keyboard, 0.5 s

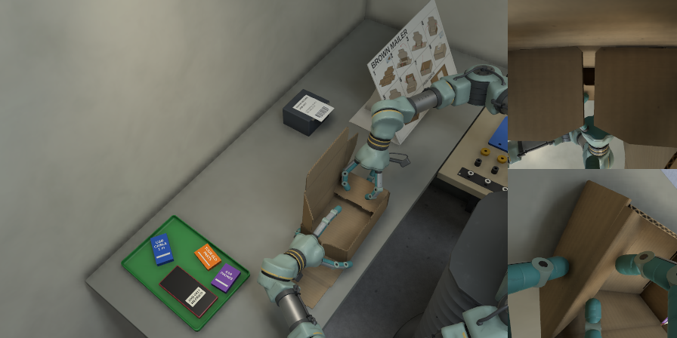R 223 1145 841, -24 92 -30, -58 -38 -72, 54, tips 0 -33 138, 28 17 142, -34 20 146. L 116 1151 701, 62 38 69, -77 47 44, 142, tips 0 94 139, 83 -49 138, -73 -42 145. Base. Camera 1208, -6 77 63, 100 8 0

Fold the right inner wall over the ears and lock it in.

R> d4 f19 w6 i13 l10 x8 thumb 0 2 -1 index -3 -2 -2 middle 5 -3 -1 L> thumb 0 -2 1 index -2 1 1 middle 3 2 1
